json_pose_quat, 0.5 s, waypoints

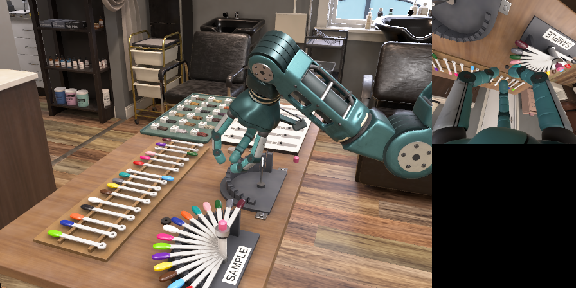R 558 -6 1045, 39 5 -92, 15 98 11, 20, tips 0 -19 153, 16 9 153, -16 9 153. Base. Camera 383 675 1401, 26 -87 -42, -96 -29 0
{"arm": {"position": [0.558, -0.006, 1.045], "rotation": [0.197, 0.083, 0.976, 0.042], "gripper": 0.020, "thumb": [0.000, -0.019, 0.153], "index": [0.016, 0.009, 0.153], "middle": [-0.016, 0.009, 0.153]}, "base": [0.000, 0.000, 0.000]}

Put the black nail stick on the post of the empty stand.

{"arm": {"position": [0.560, -0.005, 1.044], "rotation": [0.196, 0.083, 0.976, 0.041], "gripper": 0.021, "index": [0.016, 0.010, 0.153]}, "base": [0.140, 0.004, 0.064]}
